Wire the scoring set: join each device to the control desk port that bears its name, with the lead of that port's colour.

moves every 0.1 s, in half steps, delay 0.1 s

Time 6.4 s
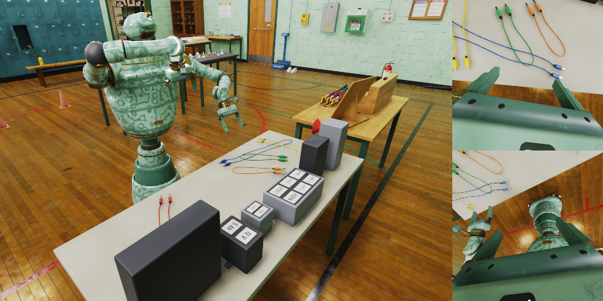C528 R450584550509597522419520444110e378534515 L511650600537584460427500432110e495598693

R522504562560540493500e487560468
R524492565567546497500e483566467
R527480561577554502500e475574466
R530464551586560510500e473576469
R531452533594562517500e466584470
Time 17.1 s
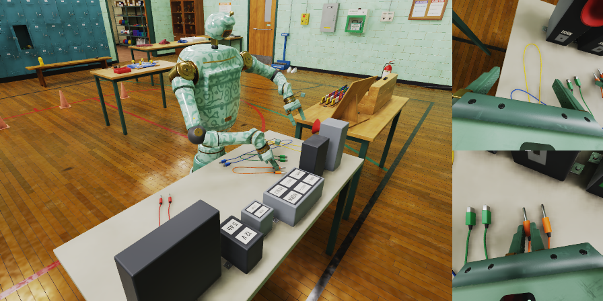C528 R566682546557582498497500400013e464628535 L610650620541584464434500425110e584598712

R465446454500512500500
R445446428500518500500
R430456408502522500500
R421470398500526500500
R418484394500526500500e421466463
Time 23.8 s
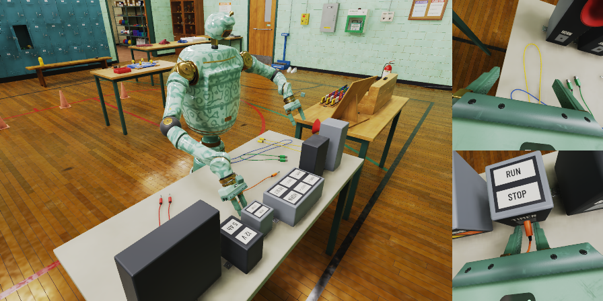C528 R515673450543582462433500425025e438609515 L609650621541584464434500425110e584598712

R495488503
R494478511500498500500
R494468523500492500500
R511470546500480500506
R533480574502466500500
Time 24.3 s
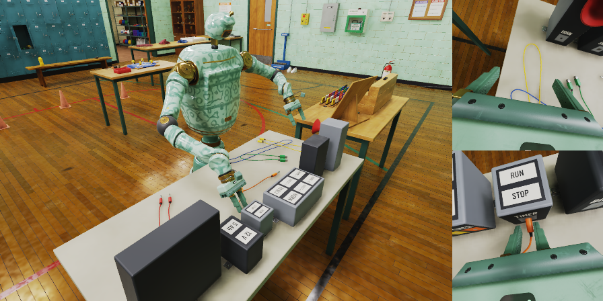C528 R514669452544582463435500424025e434607515 L609650620541584464434500425110e584598712

R555494602502452500500e494496499
R566500616502442500500
R571502623500438498500
R573502625500436498500
R573500625502436500500
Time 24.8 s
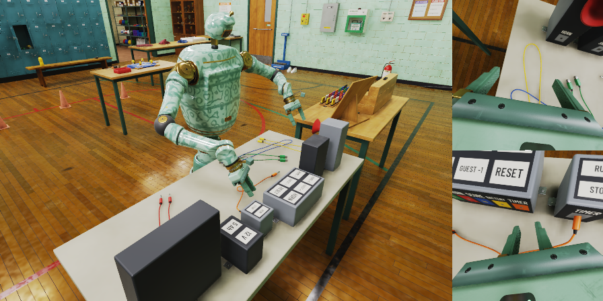C528 R528667477555582484472500404031e433607515 L609650620541584464434500425110e584598712

R573498625502436500500
R569502623502436498500
R567510622500438498500
R566520618500440500500
R563528613500442500500
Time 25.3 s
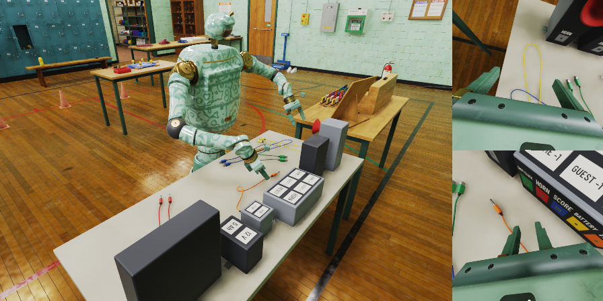C528 R546669509555582516529500404031e447612517 L609650620541584464434500425110e584598712

R552528593502452500500
R536522567500466500500
R520514538500482500500
R506506515
R500500502500498500500
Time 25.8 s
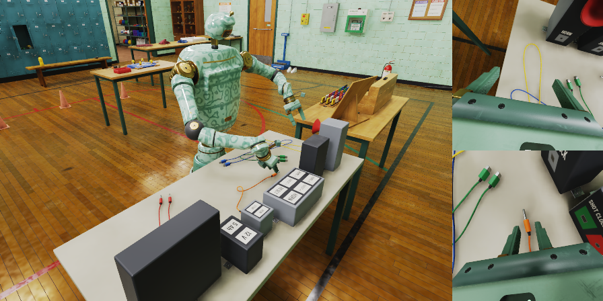C528 R558675530545582535562500421031e464617524 L609650620541584464434500425110e584598712

hold
hold
hold
R501510504500498500500
R505522507500496500493
R507532509500496500500
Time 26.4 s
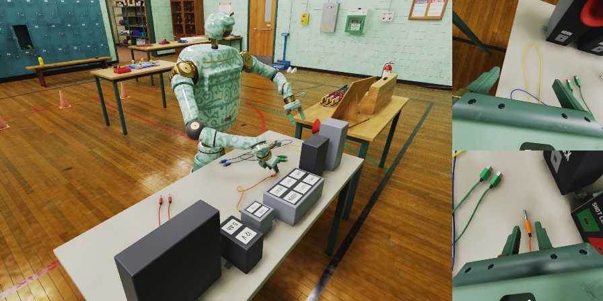C528 R559676531544582536563500422031e464617524 L609650620541584464434500425110e584598712

R505534507500496500500
R501530504
R500520500
hold
R500502500
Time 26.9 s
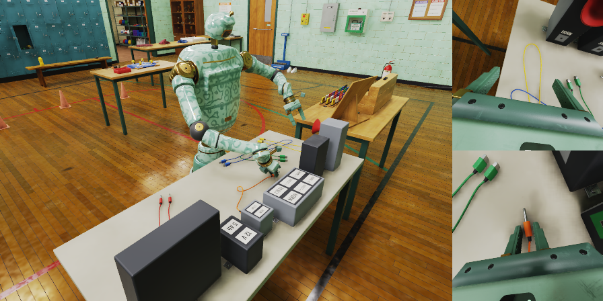C528 R560684532543582538565500424024e468619528 L609650620541584464434500425110e584598712

R500502500500500500477
hold
hold
hold
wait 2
R500494502
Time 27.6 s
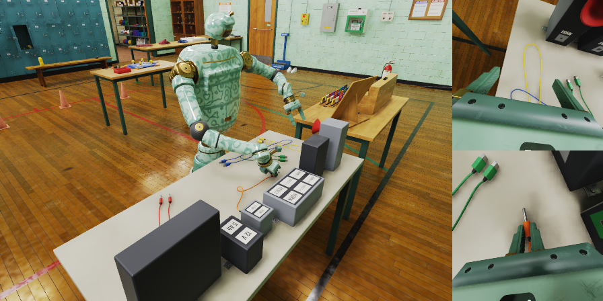C528 R560684532544582537565500424013e468620528 L609650620541584464434500425110e584598712

R498484500
R495466493500506500500
R488452484500514500500
R473442465500534500500
R456442444500552500500
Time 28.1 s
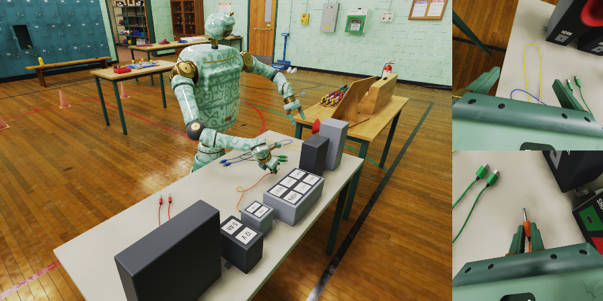C528 R558676530546582534559500419013e464618525 L609650620541584464434500425110e584598712

R443454428500568500500
R438470421500574500500
R434486419500578500500
R434496419500578500500
R432500416500580500500
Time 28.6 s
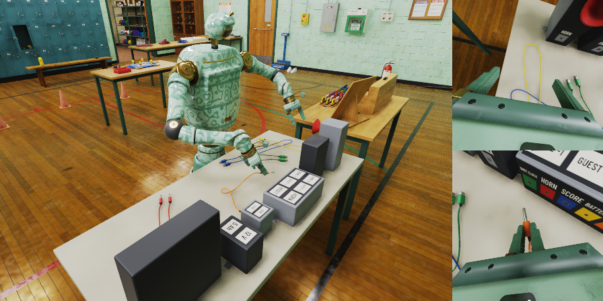C528 R543668511557582500500500400013e442613518 L609650620541584464434500425110e584598712

R432500416500580500500
R438502421500574500500
R449508427498566500500
R471520441498548502500
R495530457500528502500
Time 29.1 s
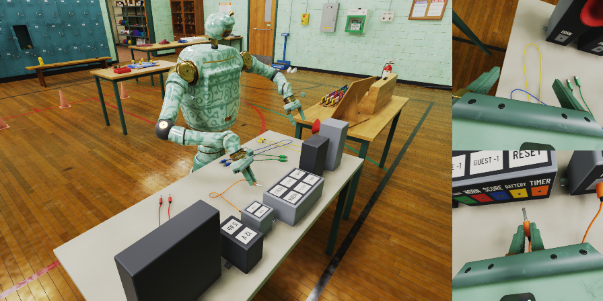C528 R527669490546582466440500420013e431614520 L609650620541584464434500425110e584598712

R508528475500512500500
R510520485
R505510495
hold
hold
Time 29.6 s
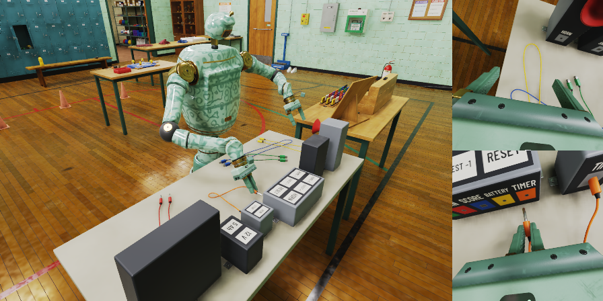C528 R529674485543582462434500425013e435617521 L609650620541584464434500425110e584598712

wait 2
R501498492
R503498482
R506498477
R510498475
R514498478
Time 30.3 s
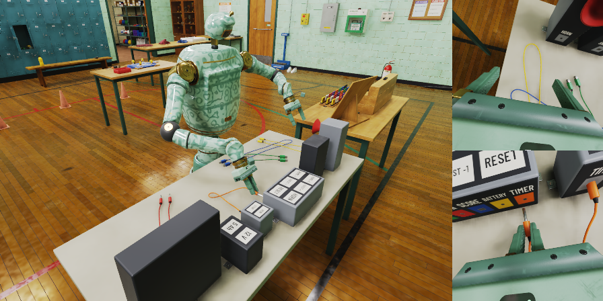C528 R529674482543582462434500425013e437617521 L609650620541584464434500425110e584598712

R517498481
R516498486
R512498490
R509498495
hold
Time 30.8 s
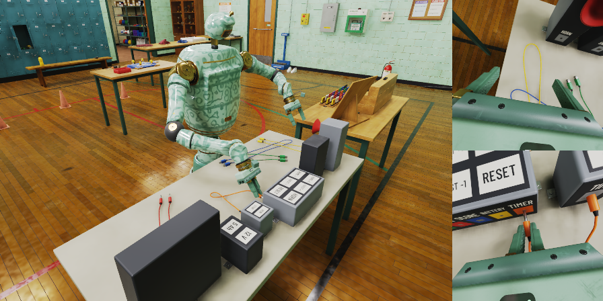C528 R533674477543582462434500425013e442616520 L609650620541584464434500425110e584598712

hold
R507498497
R513498492
R519498485
R523498481
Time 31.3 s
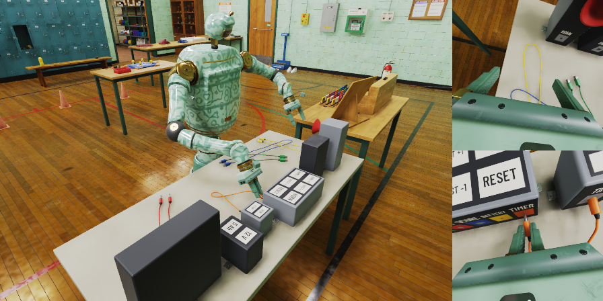C528 R534674476543582462433500425013e443617520 L609650620541584464434500425110e584598712

R523498481
R526500480
R523500481
R519500485
R519500485
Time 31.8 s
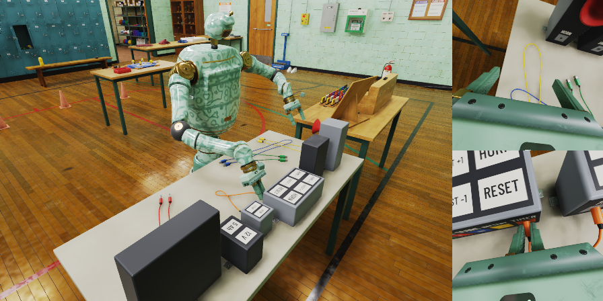C528 R537674473542583463434500425013e448616520 L609649621541584463434500425110e584598712

hold
hold
R514498490497500495500
R507498493
R502498498
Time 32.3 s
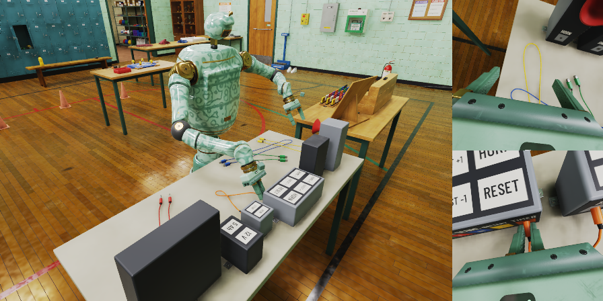C528 R537674473541583463433499425013e449616520 L609649621541584463434500425110e584598712

R500498502
R500496502
hold
R500496502
hold
hold
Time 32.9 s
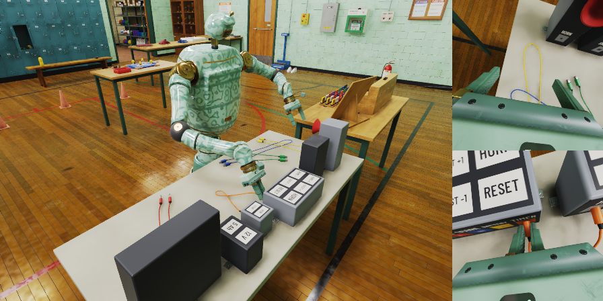C528 R537674473542582462434500425013e447616520 L610650620541584464434500425110e584598712

R499496504498500498512 L490508486503496505500
R497496504 L479518466507490509460
R495490505 L466530436512482516460
R491486505500500500500 L454542410517474523460
R486472510 L443550391518472525460
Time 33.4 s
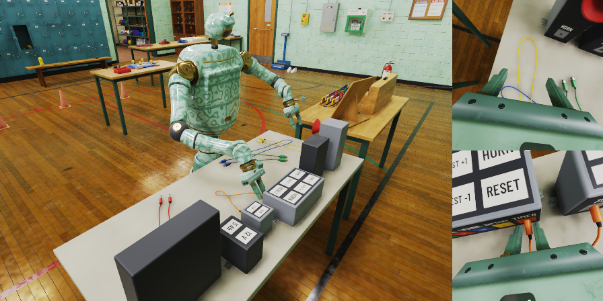C528 R537673474543581461433500425025e446616520 L604655611536589473441499419070e585607702

R475462518500500500506 L439550391518472527460
R458454536 L437550391516470529500
R439454549e427474490 L436550393513470531500
R425454561 L438552393511470532500
R418456570502500500500 L441548399509472530500
